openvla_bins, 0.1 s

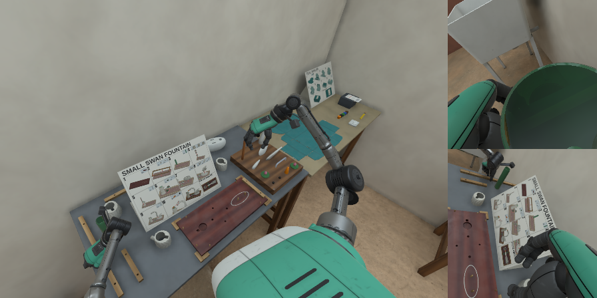R 134 -12 865, -4 74 67, -100 0 -6, 31, tips 15 23 125, 23 69 125, 6 70 125, -10 40 66, -22 39 60. L -488 423 853, -19 60 77, 72 -45 53, 34, tips 15 -23 124, 24 -71 125, 6 -71 125, -10 -40 66, -22 -39 60. Base. Camera 889, 4 -74 -67

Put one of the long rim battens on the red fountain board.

128 128 128 128 128 128 83 128 128 128 128 128 128 128 128 128 128 128 128 128 128 128 128 129 128 128 128 128 89 128 128 128 128 128 128 128 128 128 128 128 128 128 128 128 128 128 128
